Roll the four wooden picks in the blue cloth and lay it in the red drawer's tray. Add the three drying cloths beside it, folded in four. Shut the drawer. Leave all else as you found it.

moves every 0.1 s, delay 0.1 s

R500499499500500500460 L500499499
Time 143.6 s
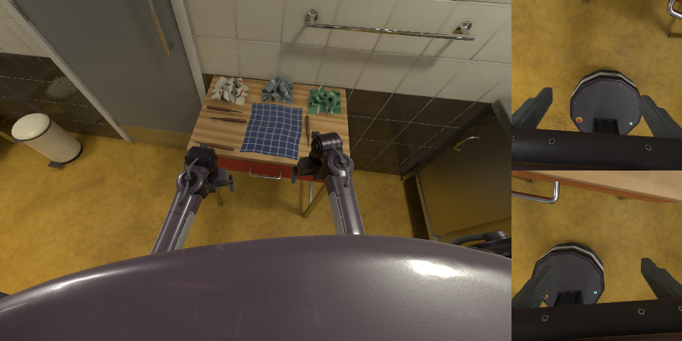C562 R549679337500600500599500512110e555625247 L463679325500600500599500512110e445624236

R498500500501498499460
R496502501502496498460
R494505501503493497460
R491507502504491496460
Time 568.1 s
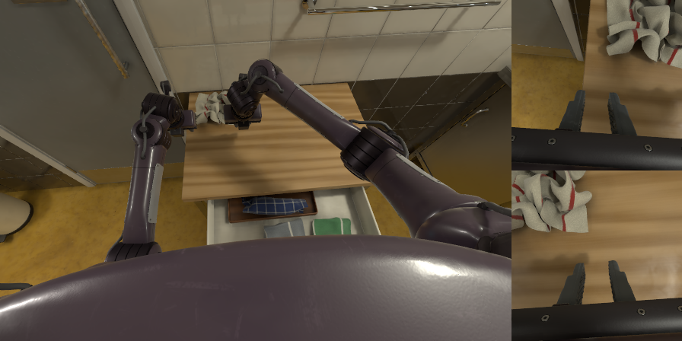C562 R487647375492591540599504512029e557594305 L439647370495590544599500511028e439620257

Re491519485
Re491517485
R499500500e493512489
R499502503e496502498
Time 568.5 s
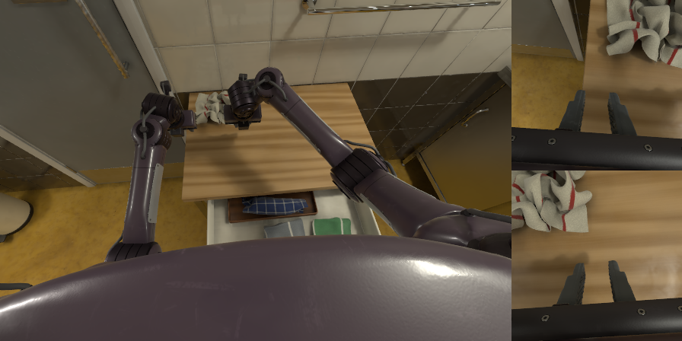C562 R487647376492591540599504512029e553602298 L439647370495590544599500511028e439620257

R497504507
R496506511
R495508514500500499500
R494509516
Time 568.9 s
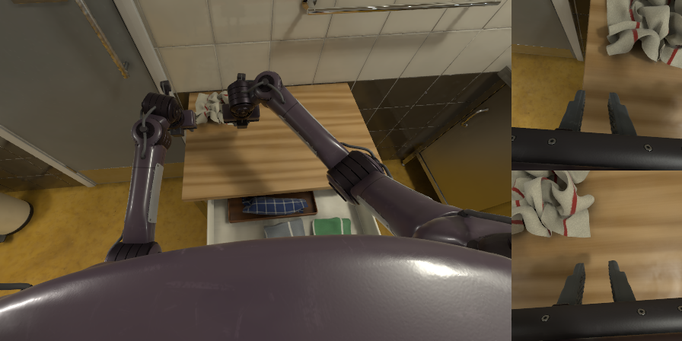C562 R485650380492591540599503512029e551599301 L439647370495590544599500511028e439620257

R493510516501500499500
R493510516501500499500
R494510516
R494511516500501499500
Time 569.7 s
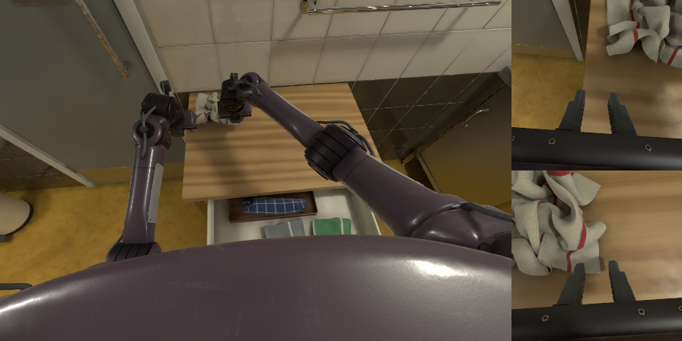C562 R480662394496592540599500511029e537587307 L439647369495590544599500511028e439620257

R501506502
hold
hold
hold
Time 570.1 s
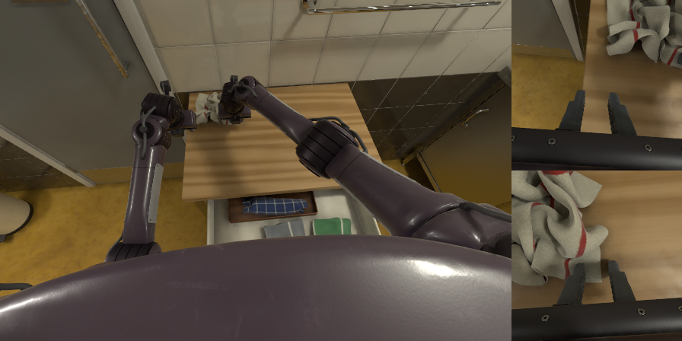C562 R480664395495592540599500511029e534585307 L439647369495590544599500511028e439620257

hold
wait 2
R502498497
hold
R502498497
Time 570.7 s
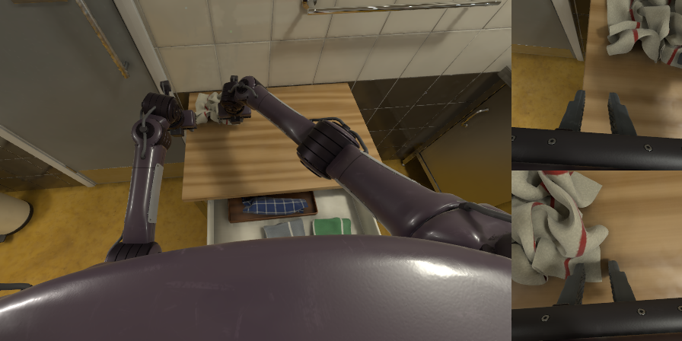C562 R480664395495592540599500511029e535586307 L439647369495590544599500511028e439620257

hold
hold
hold
R501500498
R501501499
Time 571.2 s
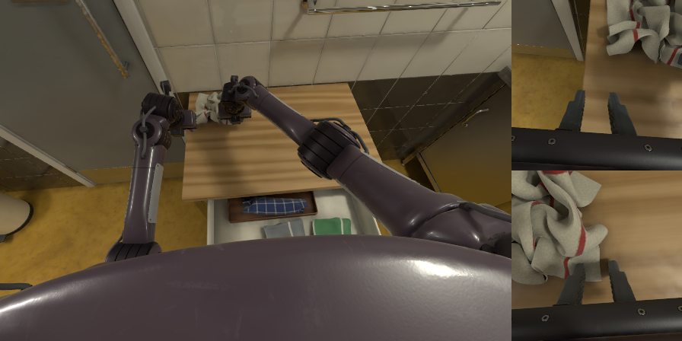C562 R480664395495592540599500511029e535586307 L439647370495590544599500511028e439620257

R501501499
R502501499
R502502499
hold
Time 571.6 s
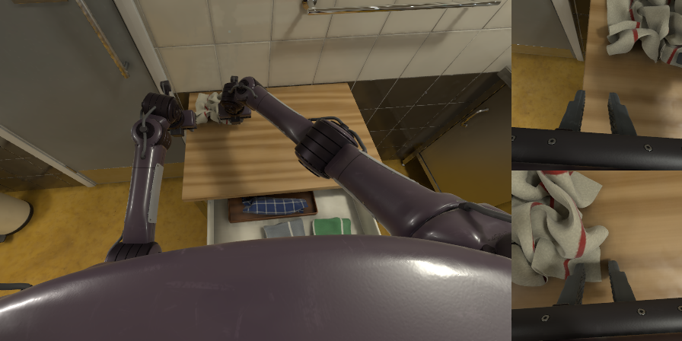C562 R479665396495591540599501511029e533585307 L439647370495590544599500511028e439620258

hold
R502502498500500500493
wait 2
R503502497500500499500
R503502497500500499493
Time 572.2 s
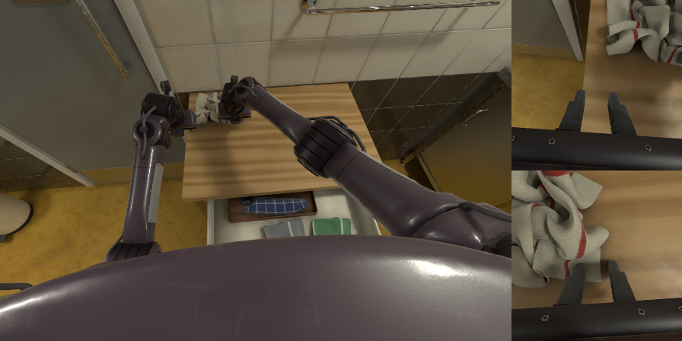C562 R479665396495591540599501511022e533585307 L439647370495590544599500511028e439620258

R503502497500500499493
R503502497500500499493
hold
R503502497500500500495
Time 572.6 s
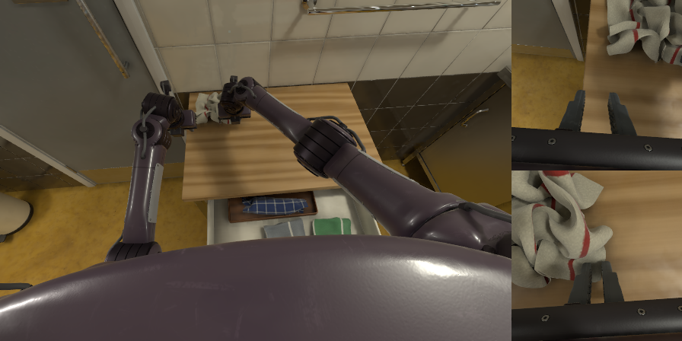C562 R479665396495591541599500511013e533585307 L439647370495590544599500511028e439620258

hold
R504503497499500500497
hold
hold
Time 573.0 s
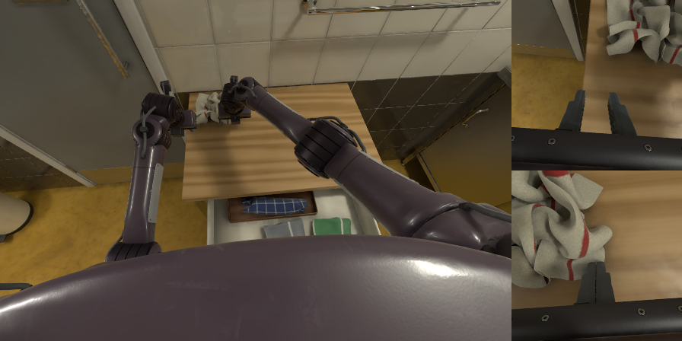C562 R479665396495591540599501512000e533585307 L439647370495590544599500511028e439620258

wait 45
R502503497500500500534
hold
R503502496
hold
hold
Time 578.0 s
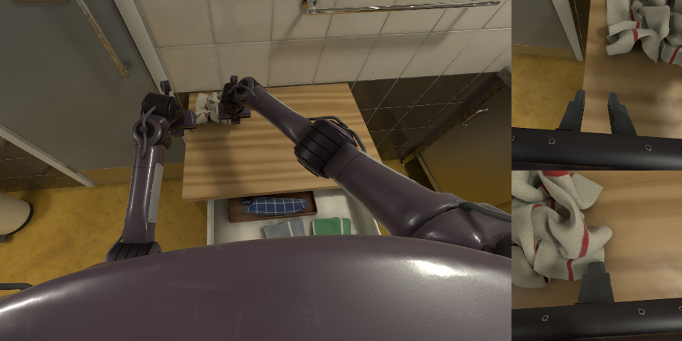C562 R479665396495591541599501512000e534585307 L439647370495590544599500511028e439620258

hold
hold
hold
hold
